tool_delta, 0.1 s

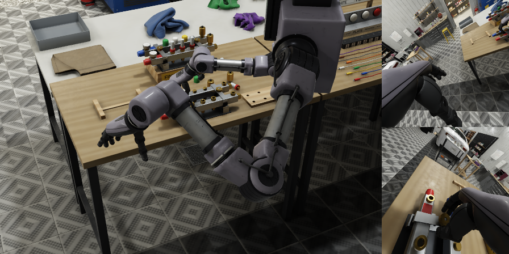R -61 1243 1804, 1 100 1, -100 1 -9, 36, tips 15 21 124, 23 73 125, 5 73 125, -11 40 66, -27 38 59. L -172 877 1040, 0 100 0, 76 0 -65, 96, tips 15 12 123, 26 -105 124, 5 -106 125, -16 -106 122, -40 -102 103. Base. Camera 1335, 0 61 79, 100 1 0

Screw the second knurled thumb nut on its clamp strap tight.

R500501498499500447499t500500500i501501500m500500500r500500500l500500500 L500500500t500500500 B500500500
